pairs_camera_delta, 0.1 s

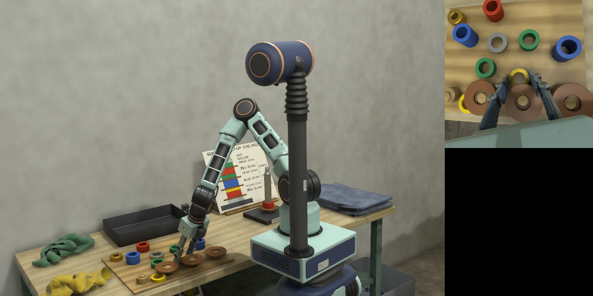R -144 402 1792, -28 83 49, 67 -20 72, 52. Base. Camera 1674, -5 -97 -22

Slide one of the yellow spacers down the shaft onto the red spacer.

position x=-7 y=-3 z=+5 grip=-10 | base forward=+0 left=+0 turn_left=+0.0
